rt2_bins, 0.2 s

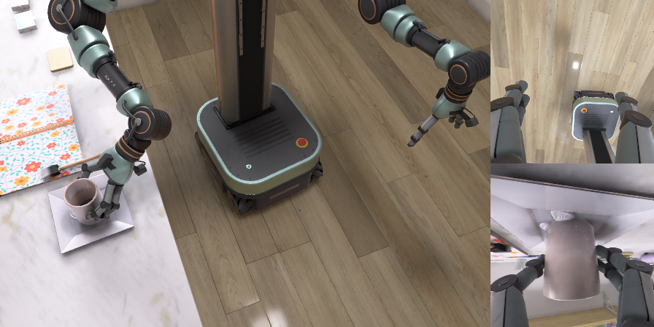R 368 -649 801, 11 -80 -59, 99 14 0, 67, tips 0 -44 145, 12 40 146, -12 39 146. L 544 237 715, 0 0 -100, 0 -100 0, 126, tips 0 75 145, 12 -74 147, -12 -74 147. Camera 957 -555 1685, -48 25 -84, 47 88 0

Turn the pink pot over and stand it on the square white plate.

0 128 128 128 128 128 128 121 128 113 130 128 141 130 128 140 130 128 128 128 128 128 128 0 128 128 128 128 128 128 128 128 128
